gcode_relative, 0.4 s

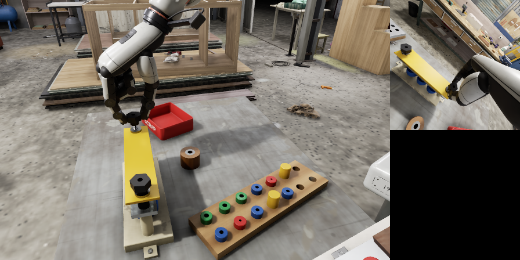R 641 -445 1013, 0 0 -100, 99 -17 0, 12, tips 22 44 176, 22 89 178, 10 64 89, -15 61 79, -31 59 73. Base. Camera 815 68 1284, -48 -71 -52, -83 56 -1

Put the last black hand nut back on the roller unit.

G91 G1 X0.3 Y-0.4 Z-9.2 A0.0 B0.0 C0.0 S0.0
